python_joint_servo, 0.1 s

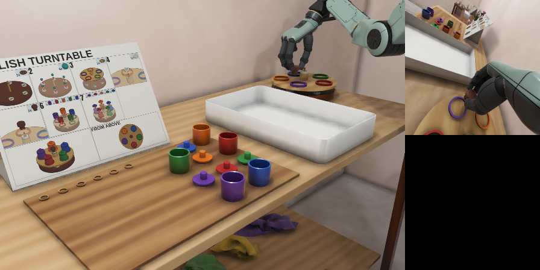R joints 28 39 73 41 -111 -79, 652 -166 936, 0 3 -100, 39 92 3, 24, tips 20 34 148, 31 77 149, 8 78 150, -13 52 67. Torso joints 645. Base. Camera -123 1044 1245, 67 -64 -38, -69 -72 -1
arm.servo_j([0.496, 0.680, 1.281, 0.724, -1.935, -1.381])
arm.gripper.move(0.024)
arm.move_thumb(0.020, 0.034, 0.148)
arm.move_index(0.031, 0.077, 0.149)
arm.move_middle(0.008, 0.078, 0.150)
arm.move_ring(-0.013, 0.052, 0.067)
torso.move(0.645)
base.move(0.000, 0.000, 0.000)

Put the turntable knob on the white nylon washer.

arm.servo_j([0.534, 0.791, 1.095, 0.700, -1.953, -1.542])
arm.gripper.move(0.010)
arm.move_thumb(0.020, 0.046, 0.146)
arm.move_index(0.031, 0.073, 0.148)
arm.move_middle(0.008, 0.071, 0.147)
